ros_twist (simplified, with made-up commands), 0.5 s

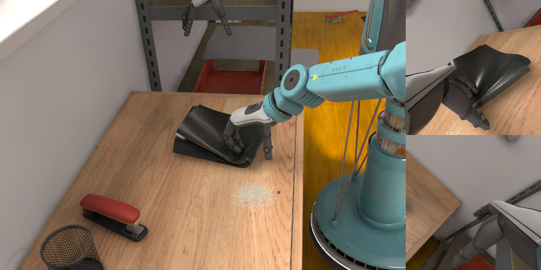R 566 41 961, 0 0 -100, 100 0 0, 96, tips 15 -12 123, 21 106 124, 4 106 125. L 426 368 825, 9 -2 -100, -98 18 -9, 52, tips 9 7 124, 21 -59 123, 4 -61 124. Camera 333 1090 1411, 20 -78 -60, -98 -20 -8

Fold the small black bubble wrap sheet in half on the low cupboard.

right_twist: {linear: {x: 0.000, y: 0.000, z: 0.000}, angular: {x: 0.00, y: 0.00, z: 0.00}}
right_gripper: {position: 0.096}
right_thumb: {thumb_x: 0.000, thumb_y: 0.000, thumb_z: 0.000}
right_index: {index_x: 0.000, index_y: 0.000, index_z: 0.000}
right_middle: {middle_x: 0.000, middle_y: 0.000, middle_z: 0.000}
left_twist: {linear: {x: 0.009, y: -0.001, z: 0.082}, angular: {x: 0.00, y: 0.00, z: 0.00}}
left_gripper: {position: 0.053}
left_thumb: {thumb_x: 0.000, thumb_y: 0.000, thumb_z: 0.000}
left_index: {index_x: 0.000, index_y: 0.000, index_z: 0.000}
left_middle: {middle_x: 0.000, middle_y: 0.000, middle_z: 0.000}
